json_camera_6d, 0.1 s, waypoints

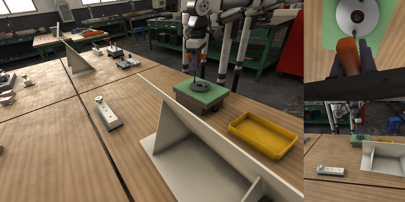R 190 -150 637, 11 82 56, -52 53 -67, 17. Base. Camera 429, -11 -82 -56
{"arm": {"position": [0.190, -0.150, 0.637], "rotation": [0.846, 0.212, -0.489, -0.520, 0.526, -0.673], "gripper": 0.017}, "base": [0.000, 0.000, 0.000]}

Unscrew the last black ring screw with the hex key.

{"arm": {"position": [0.189, -0.149, 0.637], "rotation": [0.977, -0.196, 0.083, 0.178, 0.537, -0.825], "gripper": 0.000}, "base": [0.000, 0.000, 0.000]}
